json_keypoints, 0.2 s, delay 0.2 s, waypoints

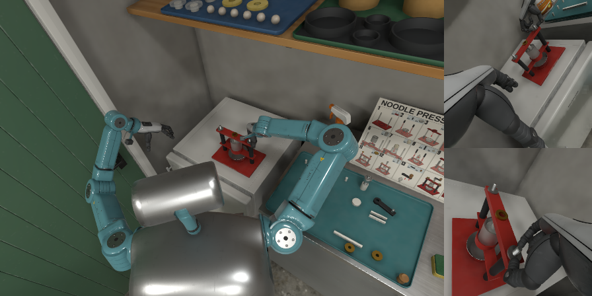R 563 -198 111, -1 16 -99, 100 9 1, 13, tips 17 27 106, 18 64 108, 6 44 66. L 552 198 201, 0 0 -100, -50 86 0, 96, tips 15 12 123, 21 -106 124, 4 -106 125. Base. Camera -199 -162 986, 65 8 -76, -5 -99 -15
{"right": {"points": [564.1, -216.8, 229.9, 547.2, -199.1, 111.3, 579.6, -196.3, 111.6], "thumb": [16.6, 26.5, 106.4], "index": [17.6, 63.9, 107.6], "middle": [6.2, 44.2, 65.5]}, "left": {"points": [552.0, 198.4, 321.4, 522.8, 248.0, 201.1, 581.1, 147.7, 201.6], "thumb": [15.2, 12.0, 123.1], "index": [21.2, -105.7, 124.2], "middle": [4.1, -106.2, 125.3]}, "base": [0.0, 0.0, 0.000]}

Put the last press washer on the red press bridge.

{"right": {"points": [563.9, -216.4, 228.0, 548.6, -198.7, 109.3, 578.1, -196.1, 109.6], "thumb": [16.0, 27.0, 105.6], "index": [17.7, 60.9, 106.2], "middle": [6.2, 43.6, 66.6]}, "left": {"points": [552.6, 198.3, 321.5, 522.4, 247.6, 201.4, 581.6, 147.8, 201.6]}, "base": [0.4, 0.3, 0.000]}
